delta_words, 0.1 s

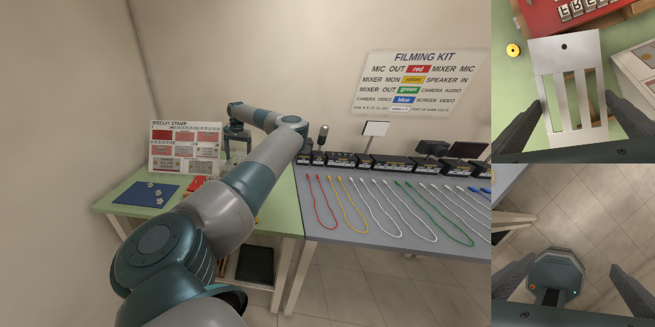R 445 275 55, 0 100 0, 50 0 -87, 128. L -41 433 767, 1 100 1, -94 0 35, 107. Base. Head 60 31. Camera 532, 0 51 86, 100 0 0

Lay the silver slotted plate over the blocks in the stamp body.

R right 1 near 1 tipaway 0 L left 2 up 3 near 67 cw 24 tipleft 1 close 10 B500500500
